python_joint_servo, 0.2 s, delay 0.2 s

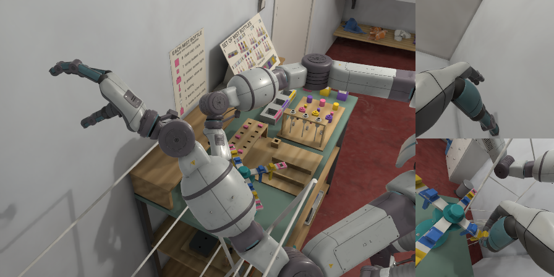R joints 116 -2 -88 62 123 -69 -84, 708 333 222, 15 20 -97, -73 68 3, 4, tips 22 44 153, 23 82 154, 9 54 83. L joints 84 56 -10 88 8 -29 33, 866 667 702, 91 37 -18, -20 0 -98, 119, tips 21 14 152, 30 -130 154, 6 -130 154. Torso joints 438. Camera 232 1080 1158, 42 -63 -65, -85 -53 -4
right.servo_j([2.020, -0.038, -1.530, 1.082, 2.142, -1.205, -1.461])
right.gripper.move(0.004)
right.move_thumb(0.022, 0.044, 0.153)
right.move_index(0.023, 0.082, 0.154)
right.move_middle(0.009, 0.054, 0.083)
left.servo_j([1.464, 0.984, -0.182, 1.539, 0.133, -0.502, 0.584])
left.gripper.move(0.119)
left.move_thumb(0.021, 0.014, 0.152)
left.move_index(0.030, -0.130, 0.154)
left.move_middle(0.006, -0.130, 0.154)
torso.move(0.438)

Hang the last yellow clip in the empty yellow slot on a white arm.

right.servo_j([2.013, -0.037, -1.531, 1.083, 2.137, -1.202, -1.463])
right.gripper.move(0.000)
right.move_thumb(0.022, 0.048, 0.152)
right.move_index(0.024, 0.078, 0.154)
